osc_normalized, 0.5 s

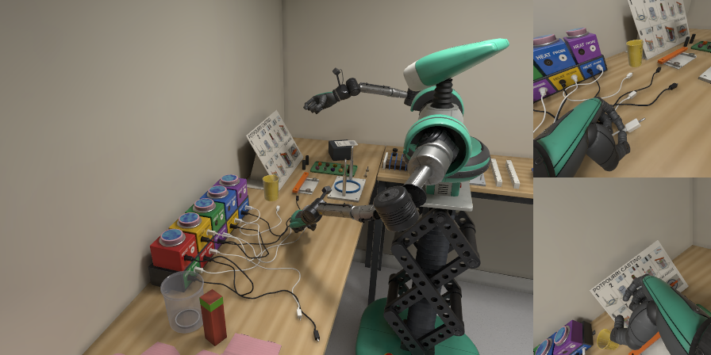R 551 -243 361, 51 72 -47, 76 -63 -16, 16, tips 17 25 107, 17 69 108, 7 44 74, -10 40 66, -21 39 60. L 431 199 33, -17 -44 -88, -95 32 2, 0, tips 18 -37 106, 19 -53 107, 6 -45 63, -10 -41 57, -22 -41 51. Base. Camera 87 1496 895, 33 -84 -43, -94 -34 -4

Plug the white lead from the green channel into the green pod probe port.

[0.000, 0.000, 0.000, 0.000, 0.000, 0.000, 0.67, 0.000, 0.000, 0.000, 0.000, 0.000, 0.000, 0.000, 0.000, 0.000, 0.000, 0.000, 0.000, 0.000, 0.000, 0.000, -0.002, 0.003, 0.238, -0.014, 0.085, 0.559, 1.00, 0.008, -0.043, -0.025, 0.010, 0.039, -0.025, 0.000, 0.000, 0.000, -0.002, -0.008, -0.005, 0.000, 0.000, 0.000, 0.000, 0.000, 0.000]
